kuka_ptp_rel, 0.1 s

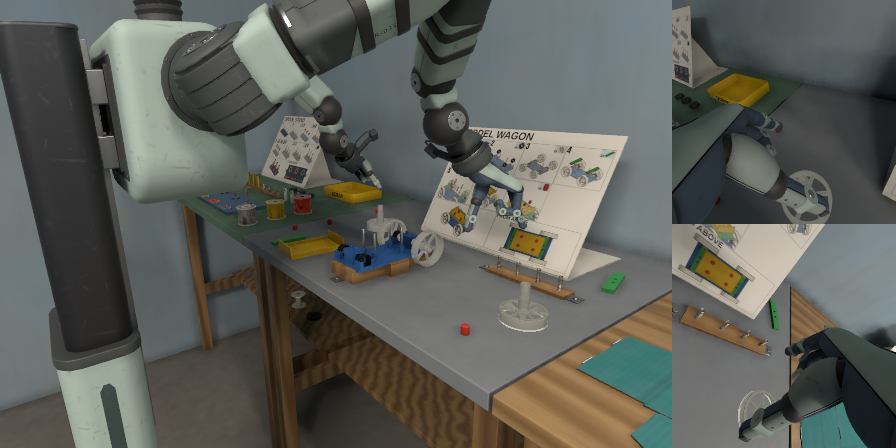R joints 124 32 40 117 61 23 16, 505 -251 142, 0 -1 -100, 88 -48 0, 60, tips 12 -11 103, 13 86 105, 6 37 62, -9 34 55. L joints 116 21 30 99 40 34 56, 622 230 125, 52 -32 -79, -51 -86 1, 60, tips 13 10 103, 13 -88 104, 5 -36 62, -8 -34 55. Torso joints 758. Base. Camera -120 -728 374, 51 81 -28, 84 -54 -4

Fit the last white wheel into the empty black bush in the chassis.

R: PTP_REL {A1 0.29, A2 1.69, A3 -0.44, A4 1.27, A5 -0.44, A6 1.81, A7 1.58}
L: PTP_REL {A1 -0.92, A2 -1.28, A3 1.25, A4 -0.89, A5 3.32, A6 -0.33, A7 3.37}
L: GRIP(59.8)
